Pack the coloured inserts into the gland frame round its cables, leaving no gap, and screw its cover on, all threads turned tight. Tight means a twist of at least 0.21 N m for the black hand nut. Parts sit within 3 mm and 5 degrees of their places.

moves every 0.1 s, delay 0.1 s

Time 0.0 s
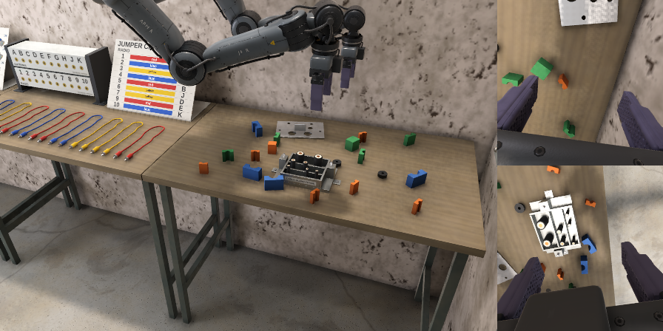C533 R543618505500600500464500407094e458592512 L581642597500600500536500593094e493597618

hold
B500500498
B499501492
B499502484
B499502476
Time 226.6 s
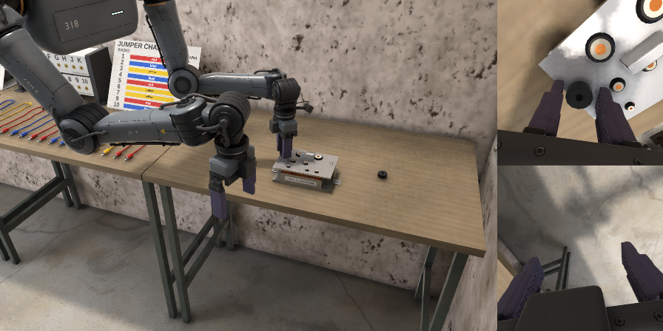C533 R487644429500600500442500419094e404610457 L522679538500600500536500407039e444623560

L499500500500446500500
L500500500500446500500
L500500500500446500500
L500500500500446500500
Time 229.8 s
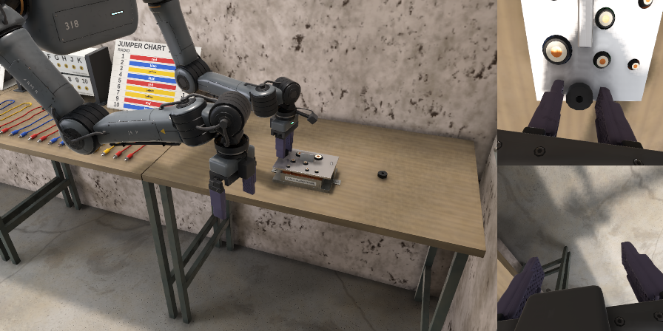C533 R487644429500600500442500419094e404610457 L522679539500600500447500415038e449623571

hold
hold
hold
L499499499500505500500
L499499499500525500500
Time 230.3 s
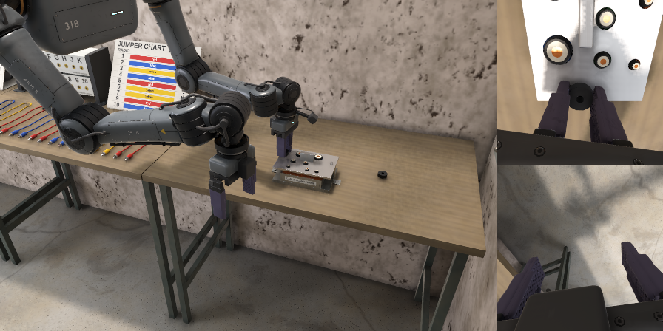C533 R487644429500600500442500419094e404610457 L522679539500600500447500415027e449623571

L499500499500546500500
L499500500500554500500
L499500500500555500500
L499500500500555500500
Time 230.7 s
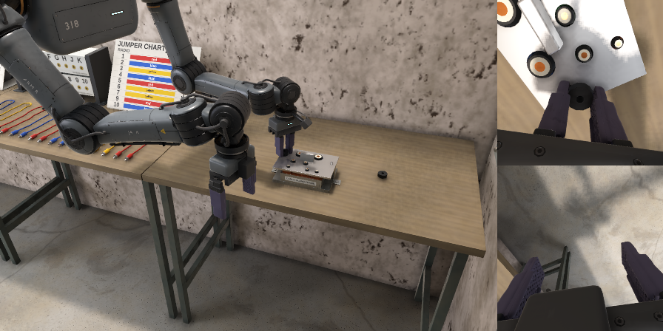C533 R487644429500600500442500419094e404610457 L522679539500600500410500457027e445624571

L499500500500556500500
L500500500500556500500
L500499500500555500500
L500499500500555500500
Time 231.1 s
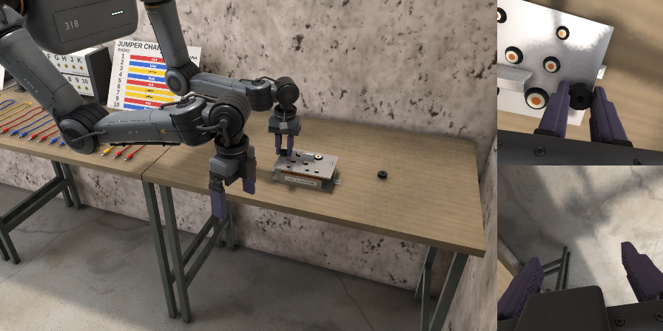C533 R487644429500600500442500419094e404610457 L522679539500600500408500539027e441625571

L500499499500554500500
L500500499500554500500
L500500499500554500500
L500500499500554500500
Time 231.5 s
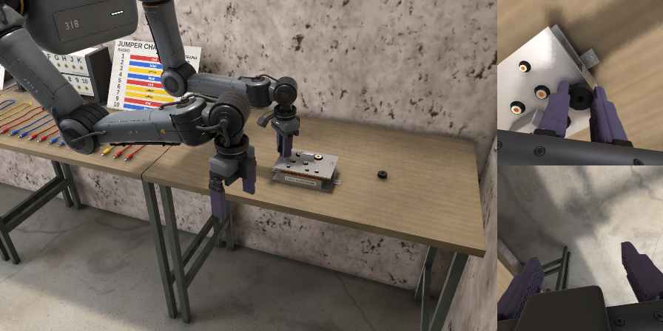C533 R487644429500600500442500419094e404610457 L522679539500600500468500595027e438625570

L500500499500555500500
L500500499500555500500
L500500499500554500500
L500500499500554500500
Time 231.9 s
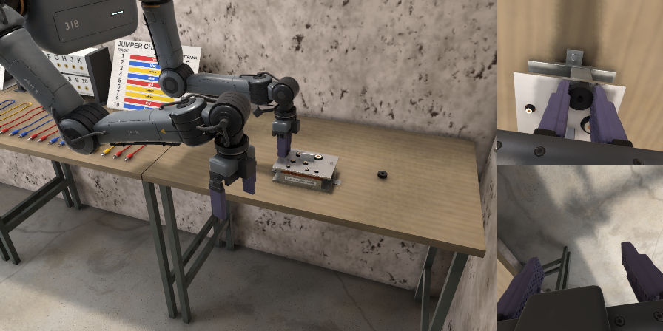C533 R487644429500600500442500419094e404610457 L522679539500600500550500587027e436625568

L500500499500554500500
L500500499500554500500
L500500499500555500500
L500500499500555500500
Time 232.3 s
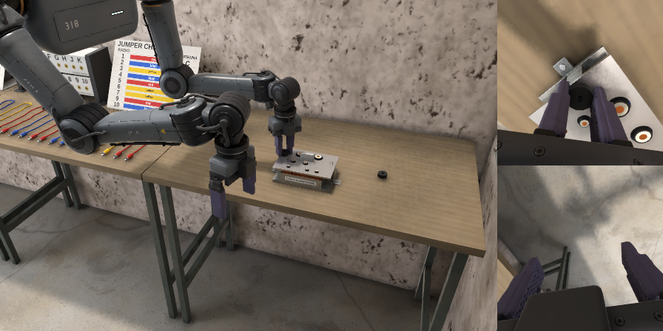C533 R487644429500600500442500419094e404610457 L522679539500600500598500522027e437625566

L500500499500554500500
L500500499500554500500
L499500499500554500500
L499500499500554500500e514496490
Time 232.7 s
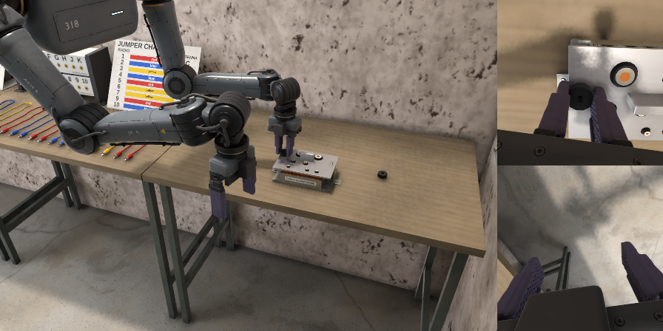C533 R487644429500600500442500419094e404610457 L522679539500600500581500441027e441624563

L499500499500549500500
L499500499500529500500
L499499499500510500500e499500500
hold
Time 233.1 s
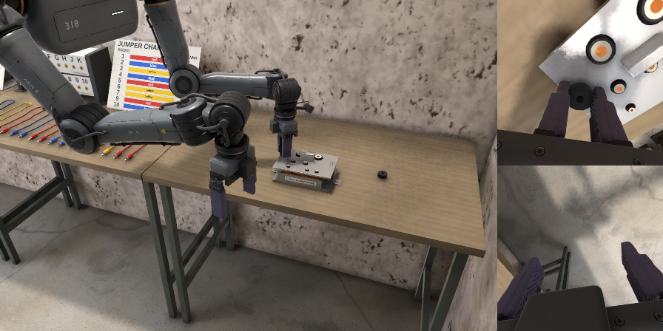C533 R488643429500600500442500419094e404610457 L522679539500600500527500404027e445623559

hold
L500500499500500500500
hold
hold
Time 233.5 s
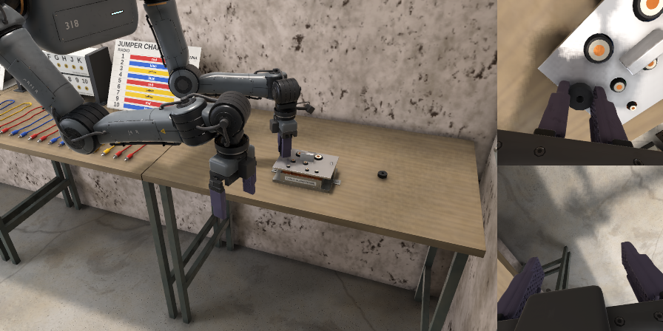C533 R487644429500600500442500419094e404610457 L522679539500600500525500403027e445623560

hold
L500500499500500500500
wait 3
L500500499500500500500
hold
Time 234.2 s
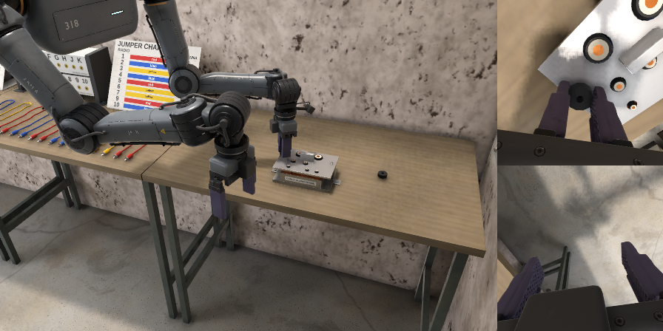C533 R487644429500600500442500419094e404610457 L522679539500600500524500403027e445623560

hold
hold
hold
L500500499500499500512
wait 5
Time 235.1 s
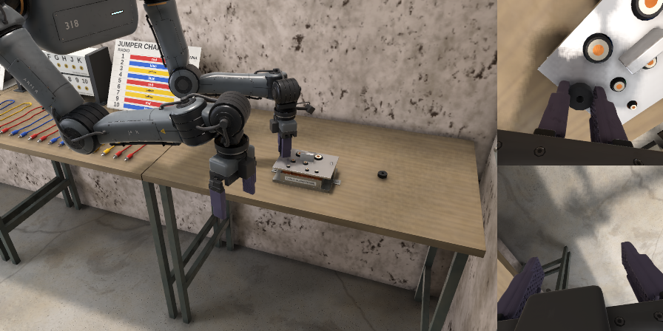C533 R487644429500600500442500419094e404610457 L522679539500600500523500403027e445623560

hold
hold
L500500501500485500500
L499500501500463500500
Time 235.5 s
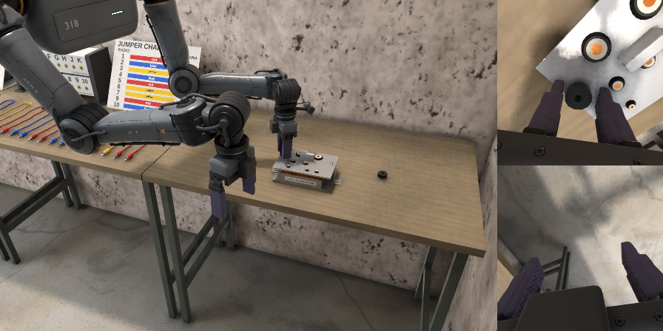C533 R487644429500600500442500419094e404610457 L522679538500600500527500404039e445623560

L499500500500449500500
L500499500500446500500
L500499500500446500500
L500500500500446500500
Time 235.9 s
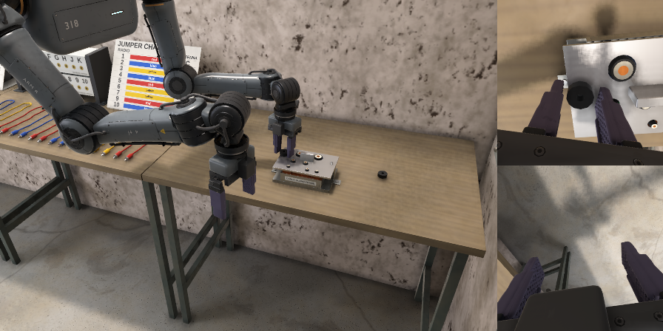C533 R487644429500600500442500419094e404610457 L522679539500600500586500449039e441624562

L500500500500446500500
L500500500500446500500
L500500500500446500500
L500500500500447500500
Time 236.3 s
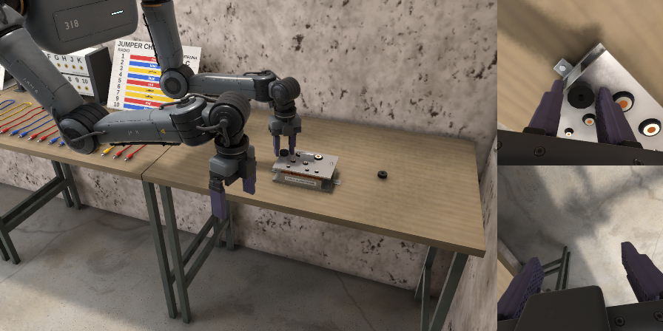C533 R487644429500600500442500419094e404610457 L522679538500600500595500530039e438625565

L500500500500447500500
L500500500500446500500
L500500500500446500500
L500500500500447500500
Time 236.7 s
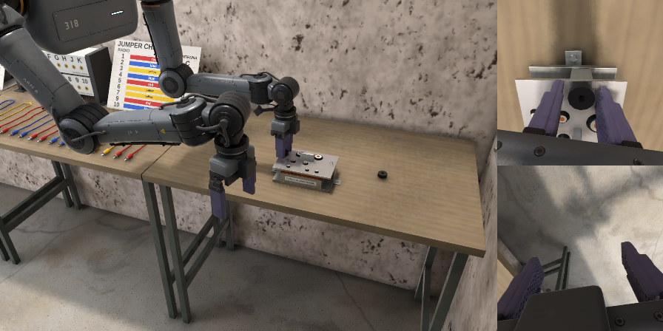C533 R487644429500600500442500419094e404610457 L522679538500600500542500591039e436625568

L500500500500446500500
L500500500500446500500
L500500500500446500500
L500499500500447500500
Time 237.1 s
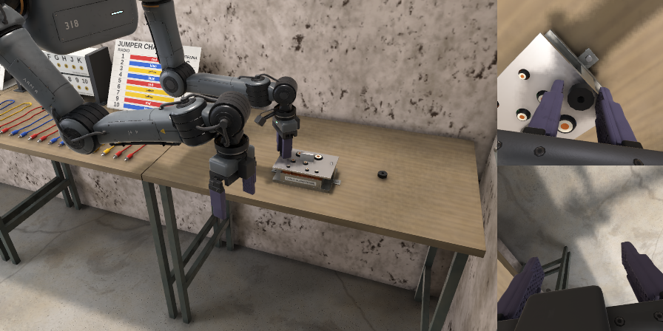C533 R487644429500600500442500419094e404610457 L522679538500600500461500592039e437625570

L500499500500447500500
L500500500500446500500
L500500500500446500500
L500500500500446501500
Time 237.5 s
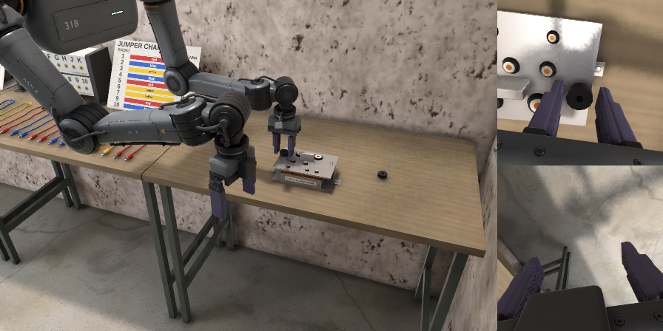C533 R487644429500600500442500419094e404610457 L522679538500600500406500534039e440625571

L500500500500446501500
L500500500500446500500
L500500500500446500500
L500500500500446500500
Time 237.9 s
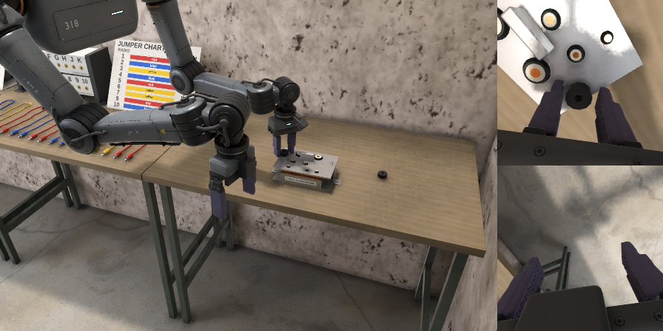C533 R487644429500600500442500419094e404610457 L522679538500600500412500453039e445624571

L501499500501459500500e507498502
L500500500501481500500
hold
hold
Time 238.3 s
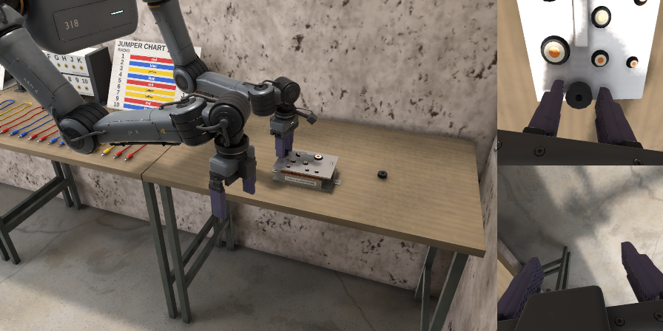C533 R487644429500600500442500419094e404610457 L522679538500600500444500417039e448623571

hold
L500500500500500500461
hold
hold
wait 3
